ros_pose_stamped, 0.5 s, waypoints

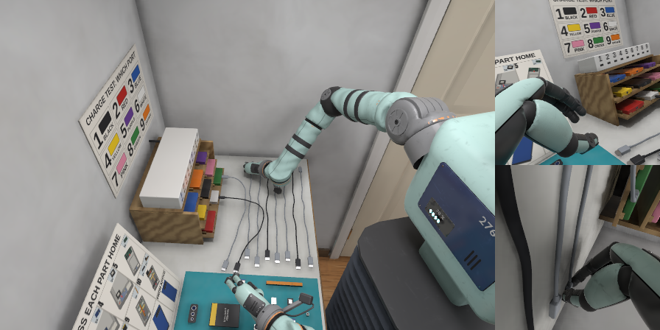R 315 -609 10, -21 -80 -57, 97 -26 0, 0, tips 13 32 105, 13 53 106, 6 37 58. L 449 -98 142, 3 -72 -69, -78 42 -47, 26, tips 13 -20 104, 18 -58 105, 4 -58 105. Base. Camera 505 225 875, -14 -69 -71, -98 19 0
right_pose: {position: {x: 0.3154, y: -0.6091, z: 0.0096}, orientation: {x: 0.702, y: 0.540, z: -0.368, w: 0.284}}
right_gripper: {position: 0.0000}
right_thumb: {thumb_x: 0.0126, thumb_y: 0.0321, thumb_z: 0.1046}
right_index: {index_x: 0.0131, index_y: 0.0525, index_z: 0.1062}
right_middle: {middle_x: 0.0057, middle_y: 0.0365, middle_z: 0.0582}
left_pose: {position: {x: 0.4492, y: -0.0984, z: 0.1422}, orientation: {x: 0.400, y: -0.828, z: 0.359, w: 0.158}}
left_gripper: {position: 0.0256}
left_thumb: {thumb_x: 0.0129, thumb_y: -0.0202, thumb_z: 0.1042}
left_index: {index_x: 0.0176, index_y: -0.0585, index_z: 0.1052}
left_middle: {middle_x: 0.0036, middle_y: -0.0582, middle_z: 0.1047}
base: {forward: 0.0000, left: 0.0000, turn_left: 0.000}

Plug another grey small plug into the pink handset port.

right_pose: {position: {x: 0.3155, y: -0.6091, z: 0.0216}, orientation: {x: 0.700, y: 0.544, z: -0.367, w: 0.282}}
right_thumb: {thumb_x: 0.0123, thumb_y: 0.0367, thumb_z: 0.1036}
right_index: {index_x: 0.0138, index_y: 0.0449, index_z: 0.1041}
right_middle: {middle_x: 0.0057, middle_y: 0.0365, middle_z: 0.0566}
left_pose: {position: {x: 0.4497, y: -0.0991, z: 0.1420}, orientation: {x: 0.400, y: -0.829, z: 0.358, w: 0.158}}
left_gripper: {position: 0.0261}
left_thumb: {thumb_x: 0.0131, thumb_y: -0.0198, thumb_z: 0.1042}
left_index: {index_x: 0.0176, index_y: -0.0587, index_z: 0.1053}
left_middle: {middle_x: 0.0036, middle_y: -0.0584, middle_z: 0.1048}
base: {forward: 0.0000, left: -0.0001, turn_left: 0.000}
